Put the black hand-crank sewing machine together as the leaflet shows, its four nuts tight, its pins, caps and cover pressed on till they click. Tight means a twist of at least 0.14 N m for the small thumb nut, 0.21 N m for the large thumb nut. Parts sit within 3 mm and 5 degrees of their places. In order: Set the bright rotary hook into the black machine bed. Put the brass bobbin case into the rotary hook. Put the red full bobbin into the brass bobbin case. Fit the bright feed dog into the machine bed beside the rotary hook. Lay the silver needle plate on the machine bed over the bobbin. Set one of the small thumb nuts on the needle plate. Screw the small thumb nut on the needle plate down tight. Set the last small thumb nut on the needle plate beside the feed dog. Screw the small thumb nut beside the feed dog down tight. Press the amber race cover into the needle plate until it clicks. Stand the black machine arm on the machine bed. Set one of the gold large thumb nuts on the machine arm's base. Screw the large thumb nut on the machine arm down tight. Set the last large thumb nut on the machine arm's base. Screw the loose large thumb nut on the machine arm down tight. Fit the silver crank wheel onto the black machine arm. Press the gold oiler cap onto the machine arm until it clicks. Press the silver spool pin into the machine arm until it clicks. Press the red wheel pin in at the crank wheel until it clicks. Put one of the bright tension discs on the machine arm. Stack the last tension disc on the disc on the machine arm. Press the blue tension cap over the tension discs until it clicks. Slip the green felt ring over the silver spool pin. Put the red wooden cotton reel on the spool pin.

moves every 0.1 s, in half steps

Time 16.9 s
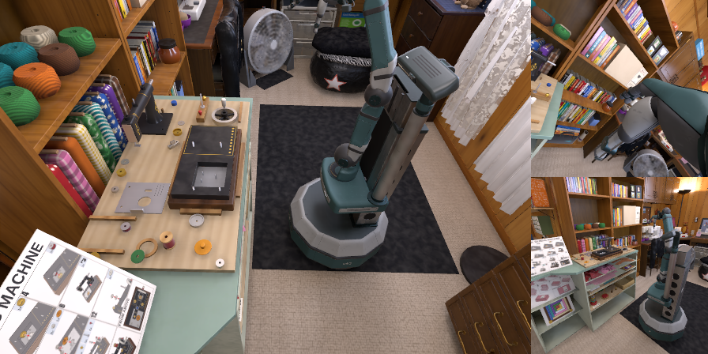C549 R537599523457588521426452547096t515488623i521606624m504606625e609653487

R500504502
R500502502
R500496502e493492505
R500488502e495482503
R500480502e496474501
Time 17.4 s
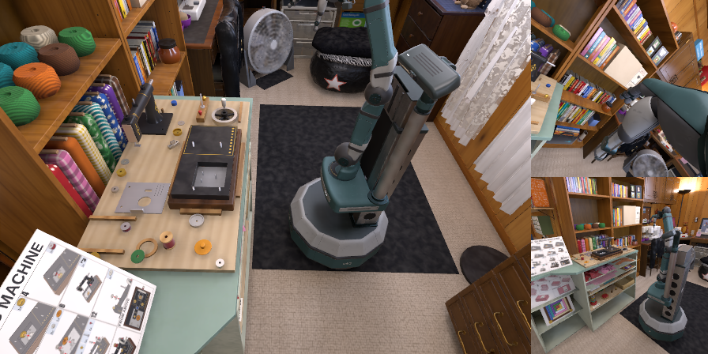C549 R537598523457588521426452547096t515488623i521606624m504606625e609651487

R500474502e495468503
R500466502e493462503
R500458502e487456506
R500452502e478454513
R500450502e469454518
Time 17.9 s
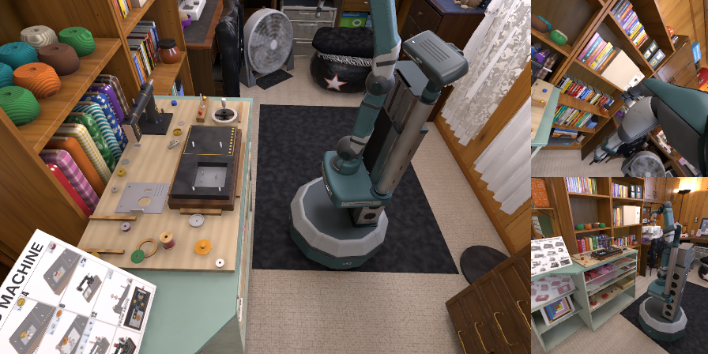C549 R537585523457588521426452547096t515488623i521606624m504606625e607641488

R500456502e480456511
R500460502e487456508
R500464502e496458501
R498464502e496458501
R500462502e493456503
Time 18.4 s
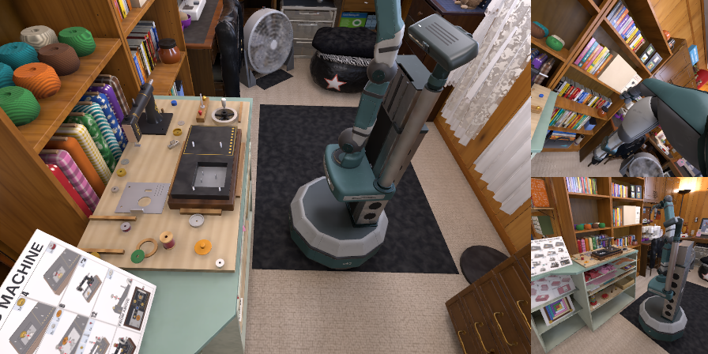C549 R537574523457588521426452547096t515488623i521606624m504606625e606629489

R500460502e489456506
R500462502e493456505
R500464502e498456500
R500462502e495456503
R500462502e495456503
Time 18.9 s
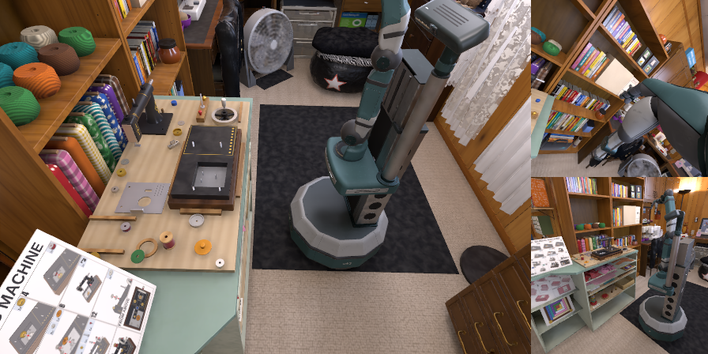C549 R537562523457588521426452547096t515488623i521606624m504606625e606618489

R500460502e489456506
R500460502e491456505
R500460502e489456506
R500462502e493456505
R500464502e498456502
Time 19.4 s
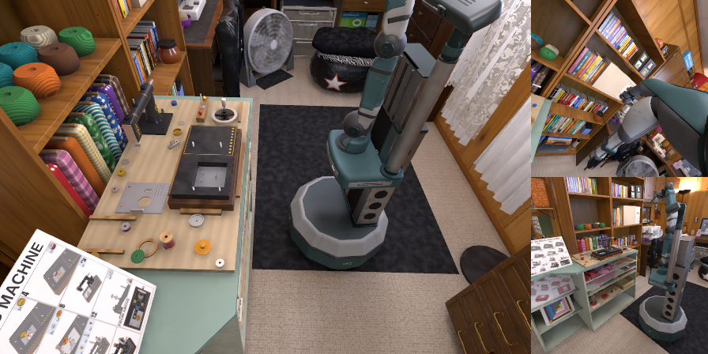C549 R537552523457588521426452547096t515488623i521606624m504606625e605607489

R500462502e493456503
R500462502e495456503
R500462502e493456503
R500462502e491456505
R500460502e489456506
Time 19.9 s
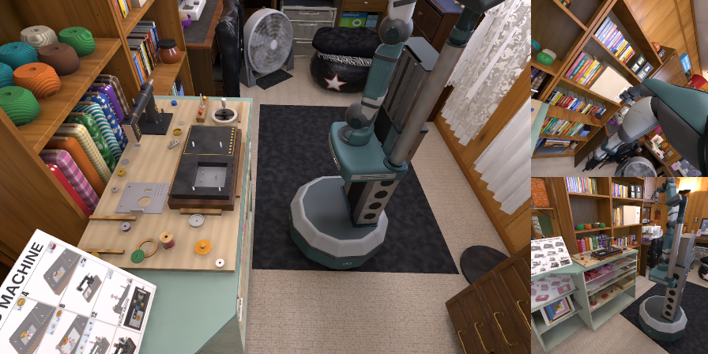C549 R537541523457588521426452547096t515488623i521606624m504606625e606595489

R500462502e493456503
R500464502e498456502
R502462502e495456503
R500460502e489456506
R498462502e491456505
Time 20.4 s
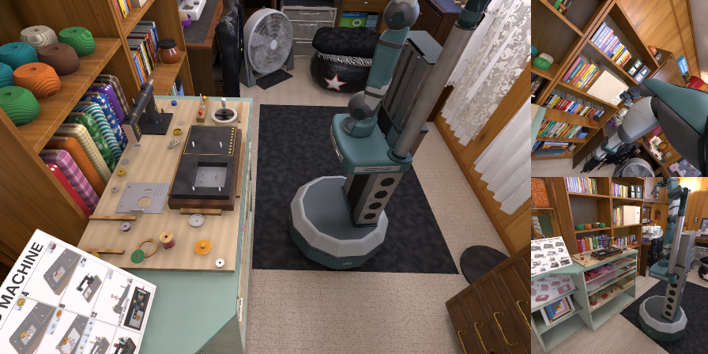C549 R537528523457588521426452547096t515488623i521606624m504606625e606584489

R500464502e498458502
R502462502e496456501
R500464502e500456500
R498470502e511458494
R500478502e515464492
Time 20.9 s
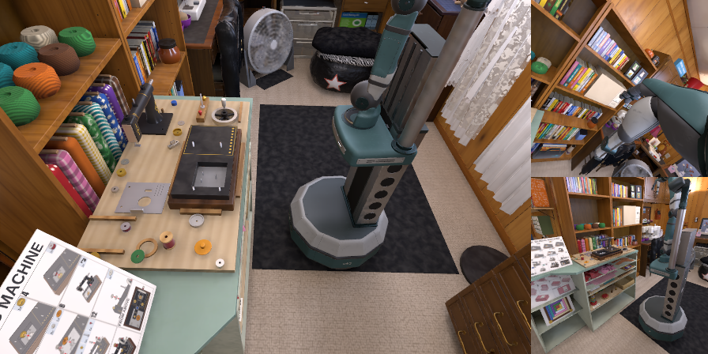C549 R537519523457588521426452547096t515488623i521606624m504606625e608573488

R502486502e505476497
R500494502e495488503
hold
hold
hold
hold
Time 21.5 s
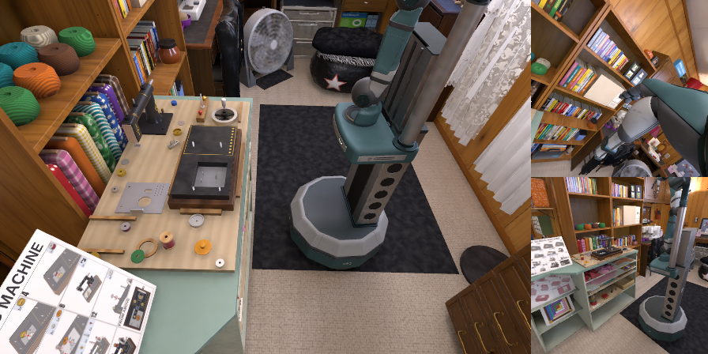C549 R537517523457588521426452547096t515488623i521606624m504606625e609570487

hold
R500502502
R500496502e491492505
R500490502e493484503
R500482502e495476503
R502474502e493468503
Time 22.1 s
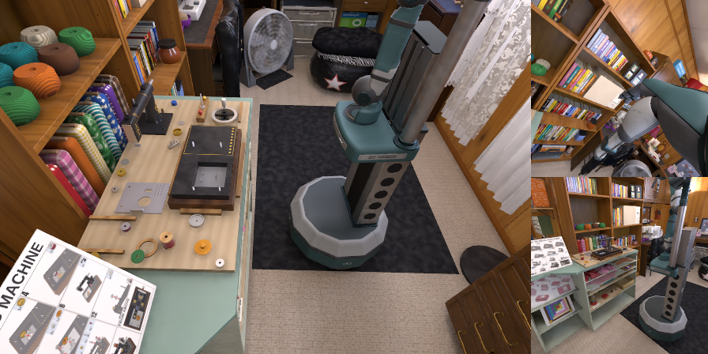C549 R537514523457588521426452547096t515488623i521606624m504606625e609567487

R499466504e493460503
R499460504e489456506
R500454502e478454513
R500450502e467454519
R497456504e480456511
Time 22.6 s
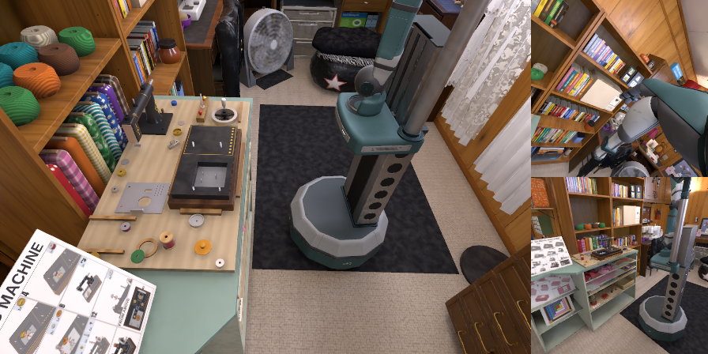C549 R538503523457588521426452547096t515488623i521606624m504606625e606556489

R497460504e487456506
R502460502e491456505
R502460500e491456505
R500462502e491456505
R497464504e495458503
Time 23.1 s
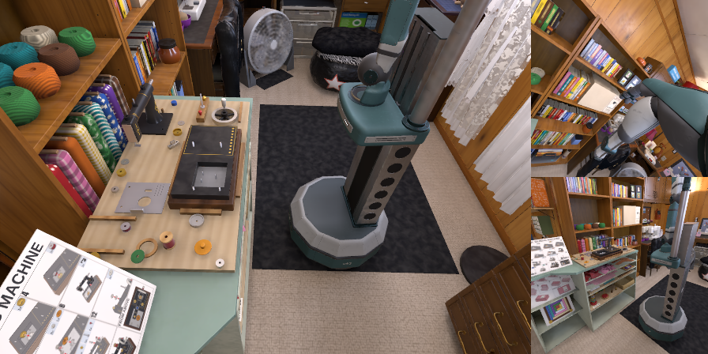C549 R537491523457588521426452547096t515488623i521606624m504606625e605545489

R499462504e491456505
R500462502e493456503
R500460502e491456505
R500462502e493456503
R500464502e498456502
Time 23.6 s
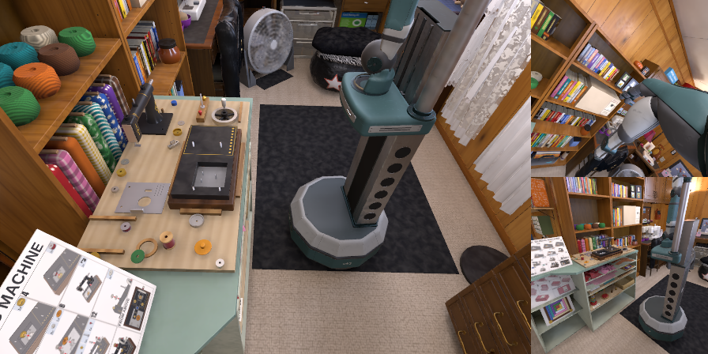C549 R537479523457588521426452547096t515488623i521606624m504606625e605534489

R500462502e491456505
R500460502e489456506
R499462504e495456503
R499462504e493456503
R500462502e495456503
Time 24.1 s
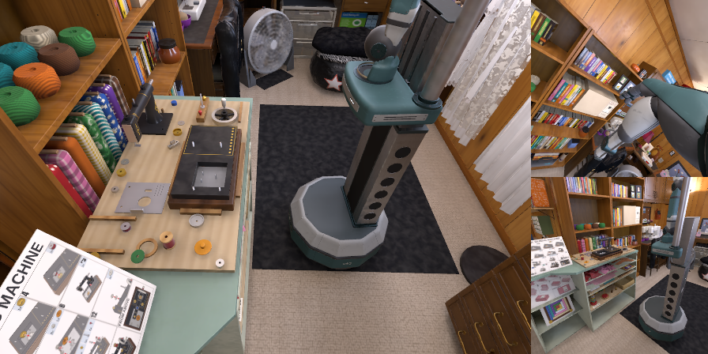C549 R537468523457588521426452547096t515488623i521606624m504606625e606522489

R500460502e491456505
R500460502e491456507
R499462504e495456503
R499462504e491456505
R500464502e496456501
